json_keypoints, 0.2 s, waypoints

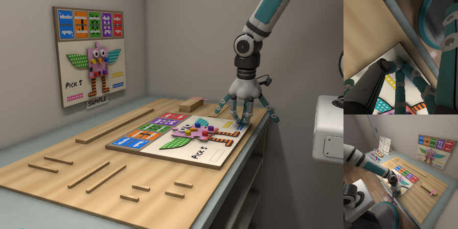R 381 -157 36, 3 -13 -99, 2 99 -13, 2, tips 0 -7 147, 102 -33 139, 5 7 146, -8 9 146, -101 -33 138. Base. Camera 174 867 336, 40 -88 -27, -91 -42 0
{"arm": {"points": [378.3, -141.5, 155.2, 381.1, -167.8, 37.6, 381.5, -145.5, 34.7], "thumb": [0.0, -7.3, 146.8], "index": [101.5, -33.0, 138.7], "middle": [5.2, 7.2, 145.7], "ring": [-7.8, 8.5, 145.6], "little": [-101.2, -32.8, 138.3]}, "base": [0.0, 0.0, 0.000]}

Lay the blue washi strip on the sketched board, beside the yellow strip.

{"arm": {"points": [377.8, -132.5, 151.6, 380.7, -172.3, 37.6, 381.1, -145.8, 31.6], "thumb": [0.0, -9.3, 145.9], "index": [101.3, -33.9, 139.0], "middle": [7.7, 10.2, 146.3], "ring": [-9.3, 11.5, 145.6], "little": [-101.0, -32.6, 138.2]}, "base": [-0.1, -0.2, 0.000]}
